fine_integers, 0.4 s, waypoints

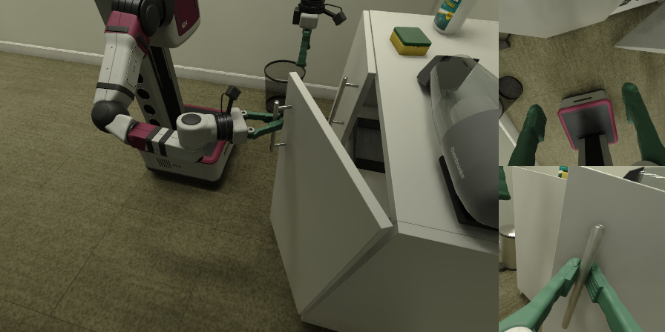R 494 -369 693, 85 51 -12, 51 -86 0, 5. L 521 -79 732, 0 0 -100, 0 -100 0, 100. Camera 549 -848 1102, -16 61 -78, 97 25 0
49383,-36889,69258,-20440,-5621,-18087,470,52142,-7854,73193,31413,-6,-19,10000

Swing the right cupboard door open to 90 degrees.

42717,-42428,69197,-20408,-5647,-18122,710,52103,-7892,73209,31414,2,9,10000
